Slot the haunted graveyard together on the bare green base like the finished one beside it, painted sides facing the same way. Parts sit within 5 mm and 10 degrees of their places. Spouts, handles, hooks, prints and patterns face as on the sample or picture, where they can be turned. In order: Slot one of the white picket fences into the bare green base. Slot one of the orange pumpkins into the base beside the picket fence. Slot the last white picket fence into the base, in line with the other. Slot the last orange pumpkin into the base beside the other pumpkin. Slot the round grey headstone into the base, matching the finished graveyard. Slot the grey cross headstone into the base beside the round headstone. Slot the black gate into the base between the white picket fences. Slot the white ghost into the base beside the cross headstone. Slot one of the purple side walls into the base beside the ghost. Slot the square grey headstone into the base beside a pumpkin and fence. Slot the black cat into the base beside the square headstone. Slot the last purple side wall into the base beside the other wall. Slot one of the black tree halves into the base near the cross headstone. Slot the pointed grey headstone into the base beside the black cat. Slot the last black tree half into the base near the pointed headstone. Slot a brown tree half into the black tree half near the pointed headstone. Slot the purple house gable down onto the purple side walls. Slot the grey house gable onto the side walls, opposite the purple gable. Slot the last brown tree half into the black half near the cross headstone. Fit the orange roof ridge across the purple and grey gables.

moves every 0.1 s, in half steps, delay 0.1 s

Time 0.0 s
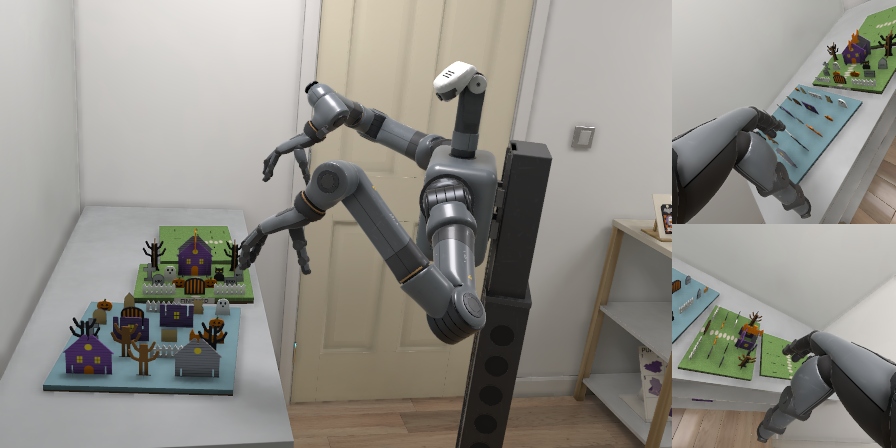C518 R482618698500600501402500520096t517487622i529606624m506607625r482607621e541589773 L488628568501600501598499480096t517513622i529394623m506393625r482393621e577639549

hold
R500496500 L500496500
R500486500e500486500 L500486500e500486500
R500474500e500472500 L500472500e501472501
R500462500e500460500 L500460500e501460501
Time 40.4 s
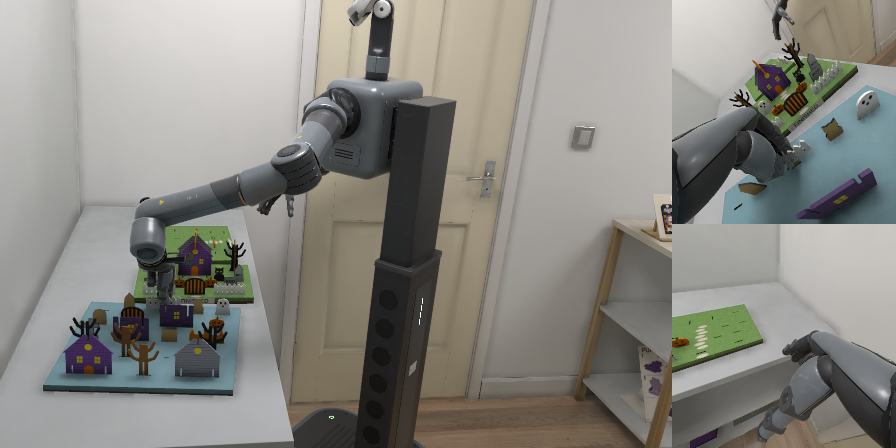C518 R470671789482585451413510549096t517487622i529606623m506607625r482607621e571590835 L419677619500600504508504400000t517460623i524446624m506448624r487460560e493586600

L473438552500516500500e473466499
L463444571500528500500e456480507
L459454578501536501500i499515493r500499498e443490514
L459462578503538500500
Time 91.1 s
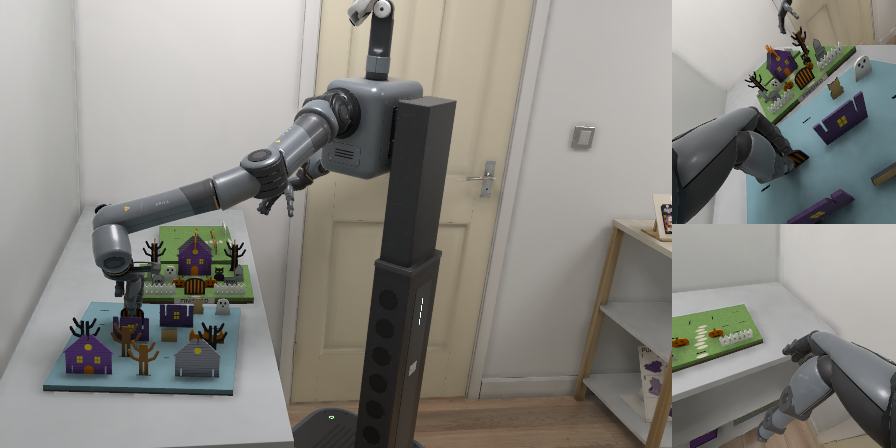C518 R470671789482585451413510549096t517487622i529606623m506607625r482607621e571590835 L406677600500600504509504400000t516462623i524448624m506449625r487459561e475592608

hold
L501502499
Lr500499499
hold
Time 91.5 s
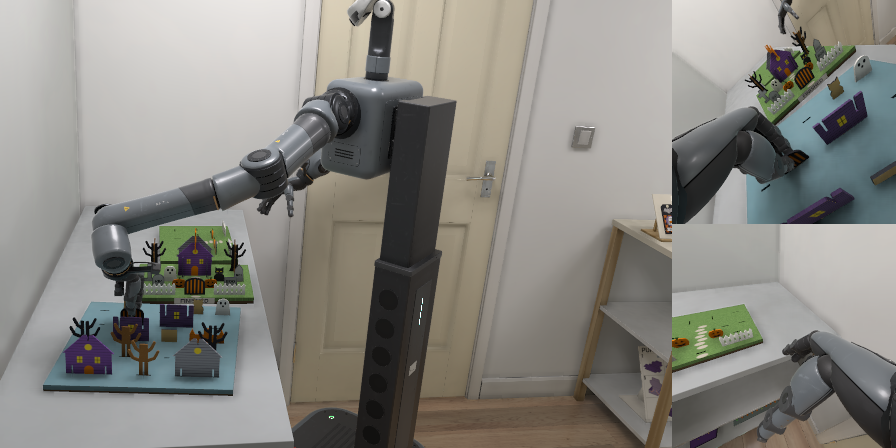C518 R470671789482585451413510549096t517487622i529606623m506607625r482607621e571590835 L406677600500600504509504400000t516462623i524448624m506449625r487459558e475592608

L500494497
L501482499
L499462504
L494440514e516456479
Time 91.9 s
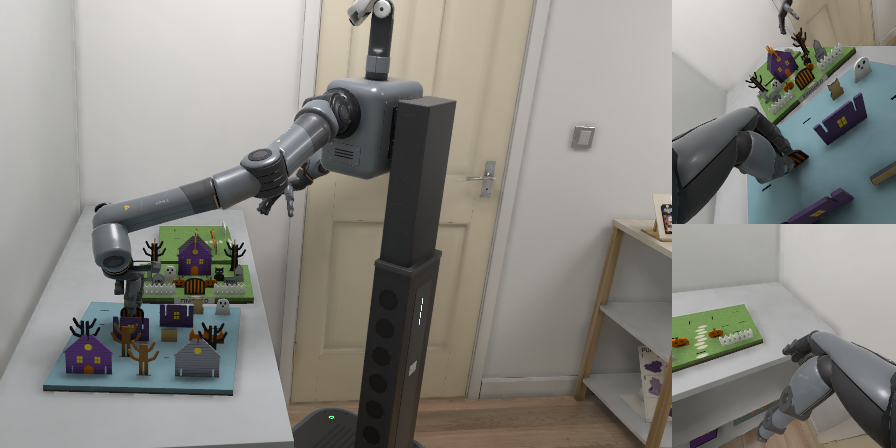C518 R470671789483585451414511549096t517487622i529606623m506607625r482607621e571590835 L407675599500600504509504400000t516462623i524448624m506449625r487458557e476591607

L487428535501504501500e514448480
L480428559500510500500e506452486
L473436581500516500500e492464494
L466446591501522499500e476476507
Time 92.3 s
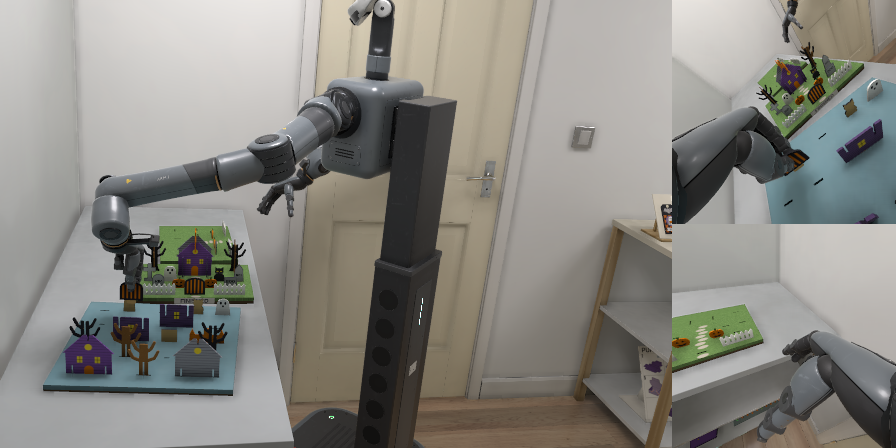C518 R470671788482585451413510549096t517487622i529606623m506607625r482607621e571590835 L404661606500600504505504400000t516462623i524448624m506449625r487458557e479581603

L465456595503526500500e466490514
L465466595503526500500e458500520
L465470598501528499500
L463472599500528500500
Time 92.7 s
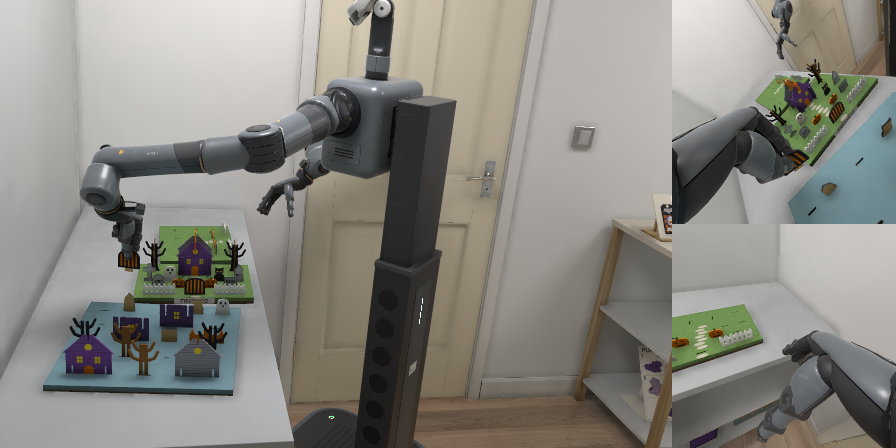C518 R470671789482585451413510549096t517487622i529606623m506607625r482607621e571590835 L396652627501600505487505401000t516462623i524448624m506449625r487458557e472578606

L465474600501526501500
L468476600501526501500
L472478602501528501500
L476480603501528499500
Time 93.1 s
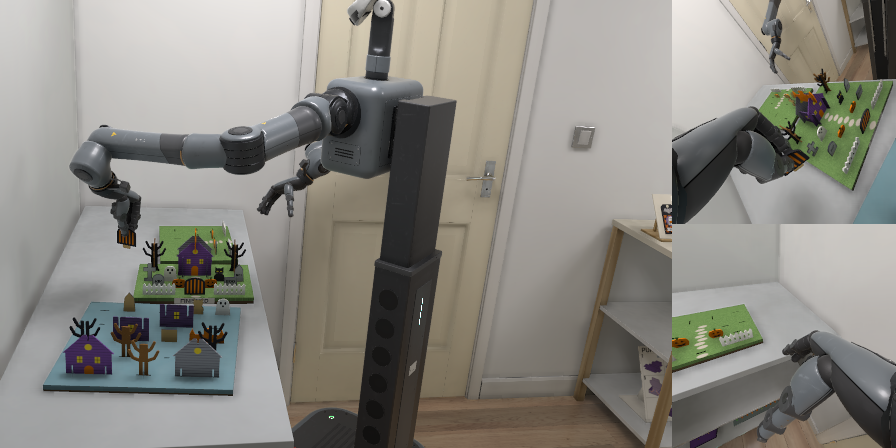C518 R470671789482585451414510549096t517487622i529606623m506607625r482607621e571590835 L388646649502600505467505406000t516462623i524448624m506449625r487458557e461582614

L485484606501528499500
L496488609501528501500
L510494609501528501500
L523500605503528500500e473518541
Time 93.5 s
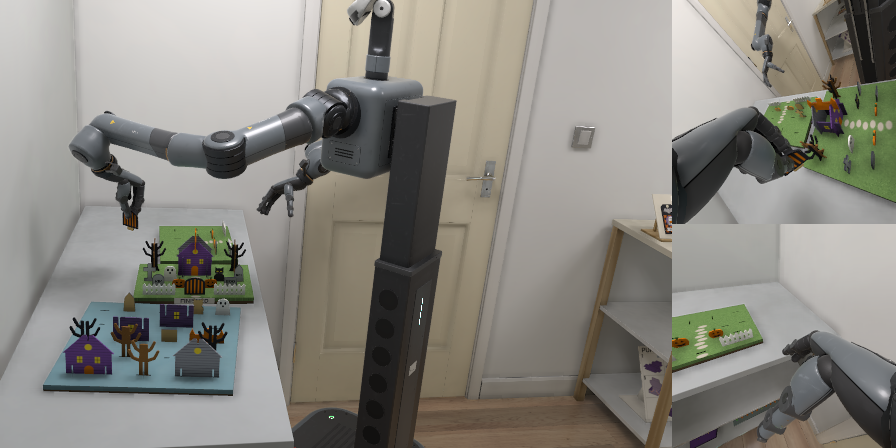C518 R470671789483585451414510549096t517487622i529606623m506607625r482607621e571590835 L385643672503600505447506415000t516462623i524448624m506449625r487458557e450588625

L535506600501528499500e477516537
L545510596500528500500
L555514592501528501500
L562520585503526500500
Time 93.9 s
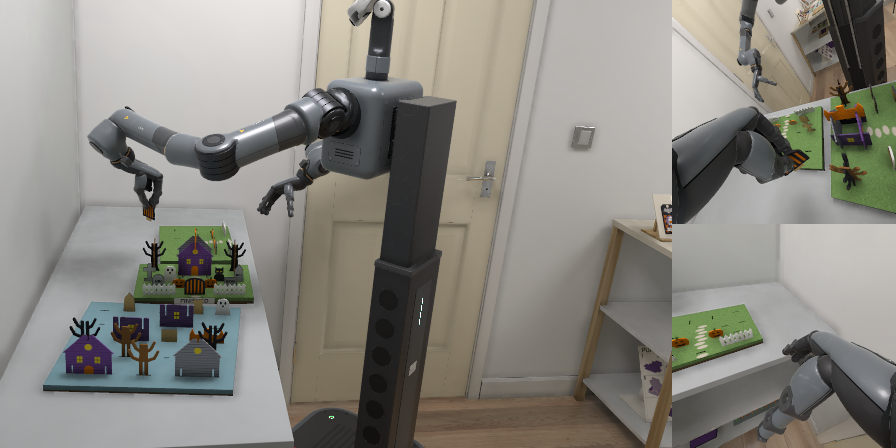C518 R470671789482585451413510549096t517487622i529606623m506607625r482607621e571590835 L392644694505600504430506429000t516462623i524448624m506449625r487458557e445592633

L569524581501526499500
L572524578501528499500
L572524578501528499500
L571526576500528500500
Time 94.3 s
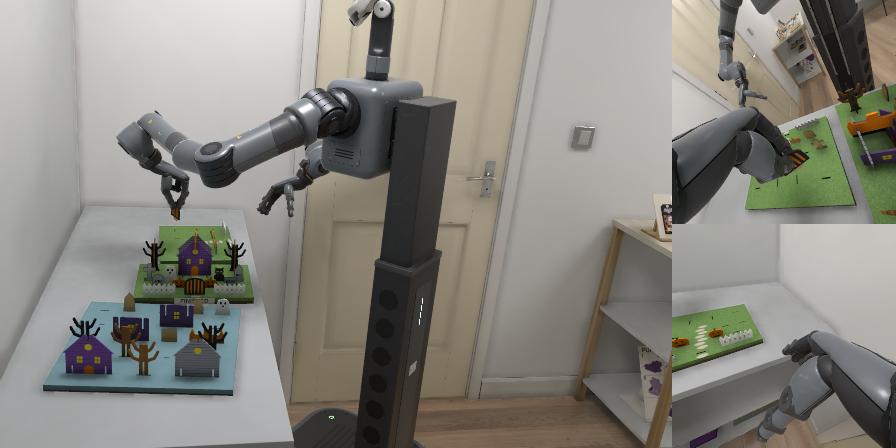C518 R470671789482585451413510549096t517487622i529606623m506607625r482607621e571590835 L406648712506600504417507445000t516462623i524448624m506449625r487458557e444598640

L572528575499528499500
L572530575500526497500
L571536573501524499500e496524552
L569546572503524500500
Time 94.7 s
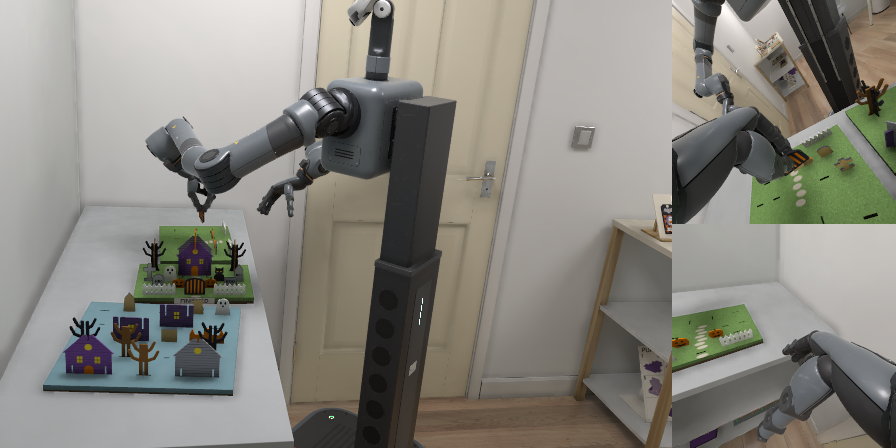C518 R470671789482585451413510549096t517487622i529606623m506607625r482607621e571590835 L422654729508600502407508463000t516462623i524448624m506449625r487458557e443604650

L558554561500518500500
L544558547500510500500
L528554528
L513542510
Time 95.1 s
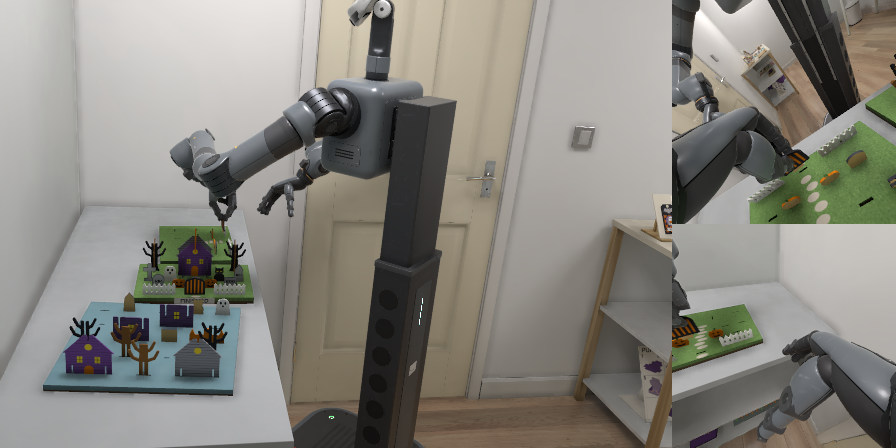C518 R470671789482585451413510549096t517487622i529606623m506607625r482607621e571590835 L434666743508600501403508476000t516462623i524448624m506449625r487458557e443610661

L504524501
hold
hold
hold
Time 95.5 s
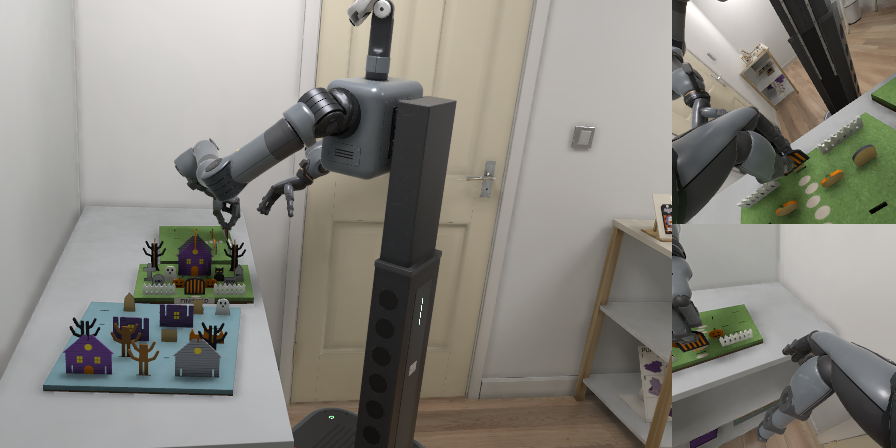C518 R470671789482585451413510549096t517487622i529606623m506607625r482607621e571590835 L436672744508600502403508476000t516462623i524448624m506449625r487458557e445612663

L500500500
hold
Le514516506
Le530534513
L500500500e537540517
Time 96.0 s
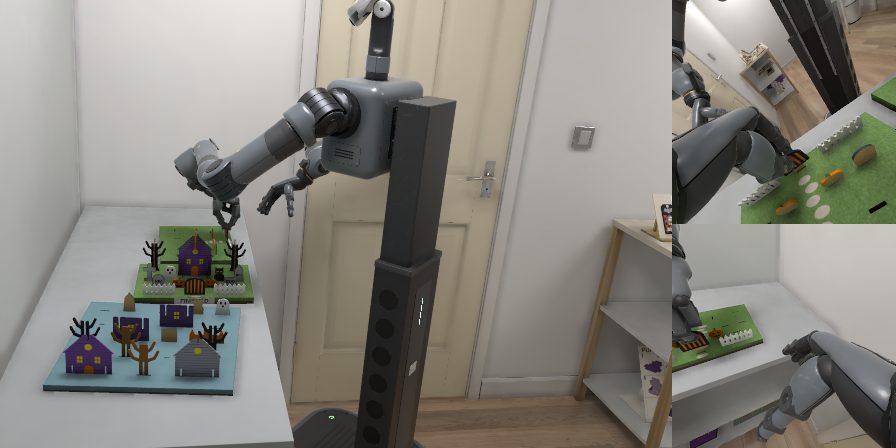C518 R470671789482585451413510549096t517487622i529606623m506607625r482607621e571590835 L436672744508600502403508476000t516462623i524448624m506449625r487458557e446614663

Le534536517
hold
hold
hold
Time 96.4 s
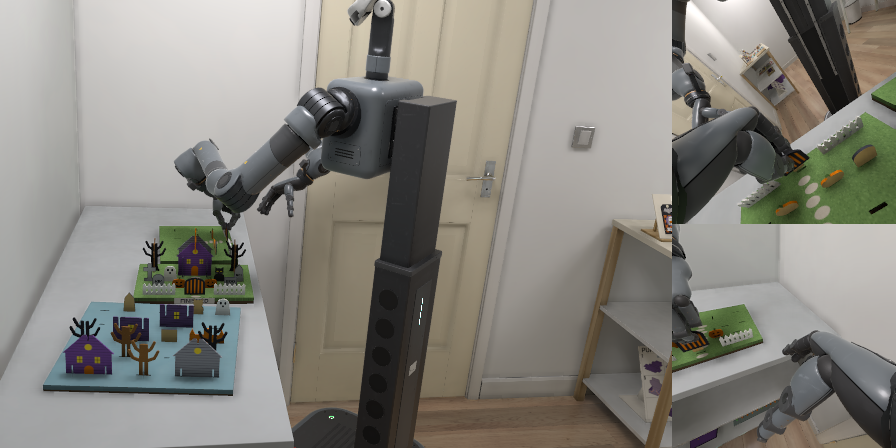C518 R470671789482585451413510549096t517487622i529606623m506607625r482607621e571590835 L436672744508600502403508476000t516462623i524448624m506449625r487458557e452620666

L501502501499502501500
L504504504496506507500
L504506504497506508500
L504508501499504504500
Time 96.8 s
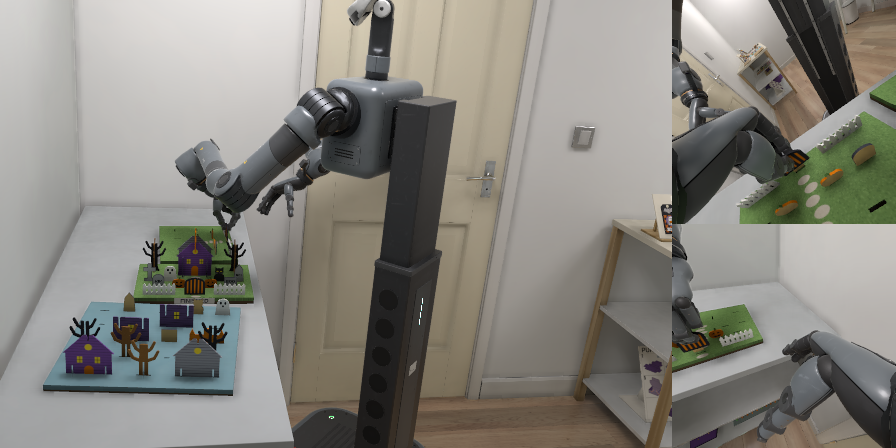C518 R470671789482585451413510549096t517487622i529606623m506607625r482607621e571590835 L436672744506600500403506478000t516462623i524448624m506449625r487458557e452620667

L501510499
L500510500
L500510500
L500512500
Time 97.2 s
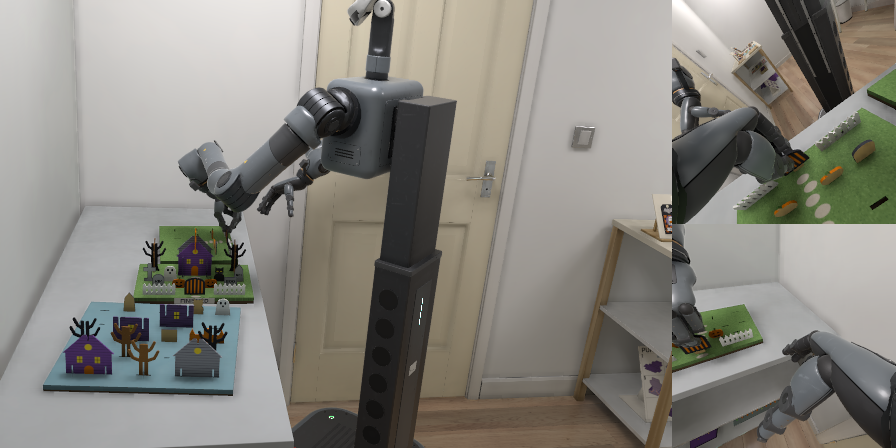C518 R470671789482585451413510549096t517487622i529606623m506607625r482607621e571590835 L437674745504600500402504480000t516462623i524448624m506449625r487458557e452620668

L501514499
L501512499
L499510499
L499508499
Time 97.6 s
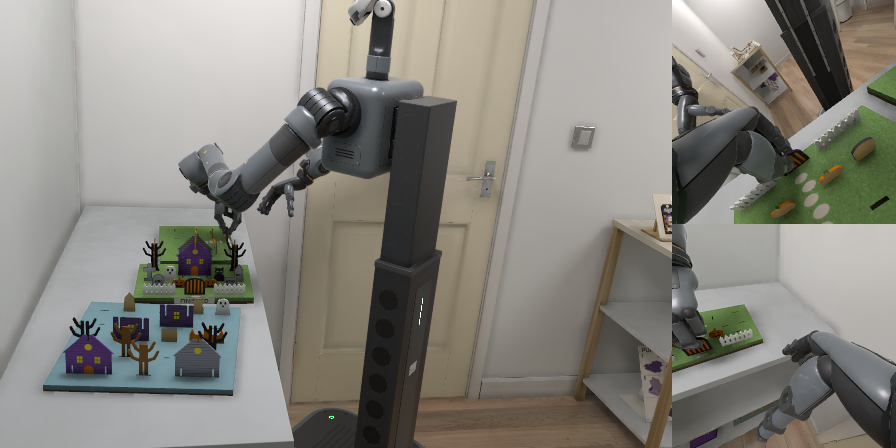C518 R470671789482585451413510549096t517487622i529606623m506607625r482607621e571590835 L437676745504600500402504480000t517462623i524448624m506449624r487458557e452621668

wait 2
Lt502486495i499508497m500508496
L500504500t500499500i500501500m500501500
Lt500501500i500499500m500499500
L499502499t500501500i500498500m500498500
Lt500501499i500498499m500498499
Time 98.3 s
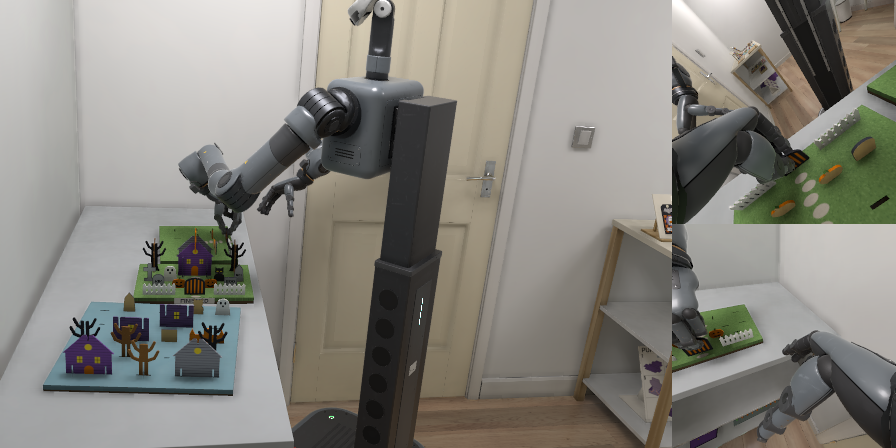C518 R470671789482585451413510549096t517487622i529606623m506607625r482607621e571590835 L437676745504600500402504480000t517463624i524447625m506448625r487458557e452621668

L500496500t500502500i500497500m500497500
L501486499t500509500i501489501m500488500r500501503
L500472497t500509500i501489500r500502506
L499452487500498500500t500506500i501493500r500502506e486484477
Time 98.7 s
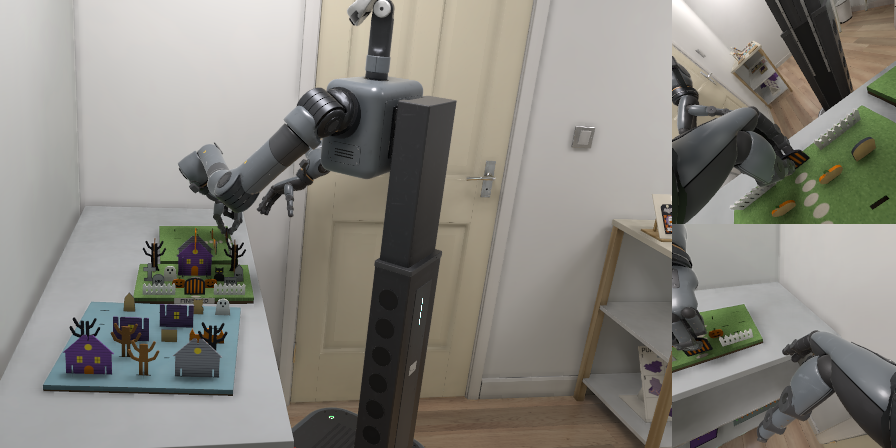C518 R470671789482585451413511549096t517487622i529606623m506607625r482607621e571590835 L437676745504600499402504480004t516465623i524444624m506445625r487458557e452620668

L497436475500494500500t500501500r500501506e480476460
L494438455500482500500
L491450438500470500500
L490462431500464500500r500500501
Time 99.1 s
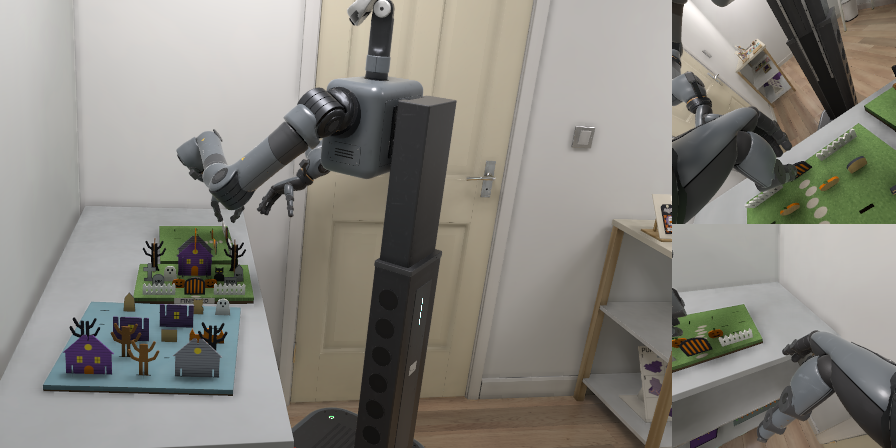C518 R470671789482585451413511549096t517487622i529606623m506607625r482607621e571590835 L436664741504600500403503476021t516472623i525435625m506435625r487460565e450617659

L491470432500464500500r500500501
L491476435500464500500
L490478434499462499500
L491480429499462499500
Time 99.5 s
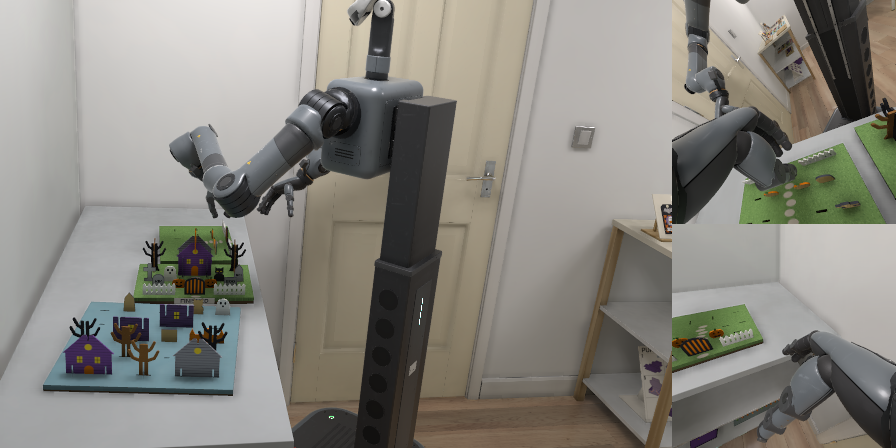C518 R470671788482585451413510549096t517487622i529606623m506607625r482607621e571590835 L434656724503600501414503449021t516472623i525435625m506435625r487460567e457615641

L491480426500462500500
L491480424500462500500
L491482421500464500500
L494484418500464500500
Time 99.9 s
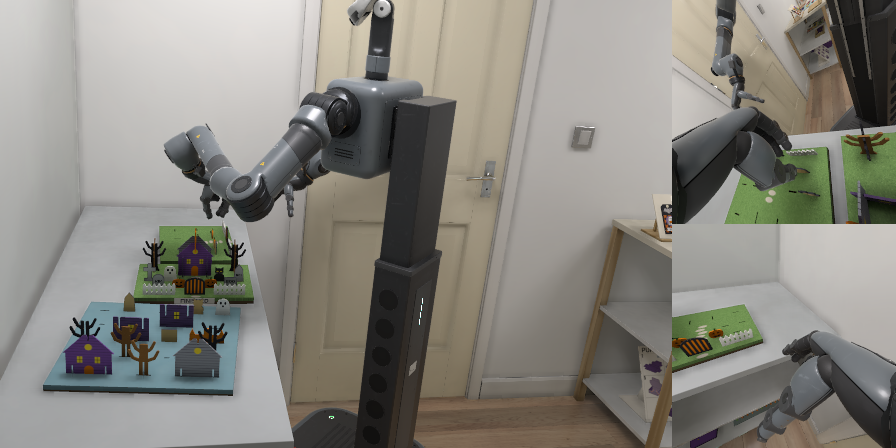C518 R470671789482585451413510549096t517487622i529606623m506607625r482607621e571590835 L432651709503600502433503426021t516472623i525435625m506435625r487460567e467611625

L498486414500462500500
L503490407500462500500
L507494402500464500500e596490460
L513500397500464500500
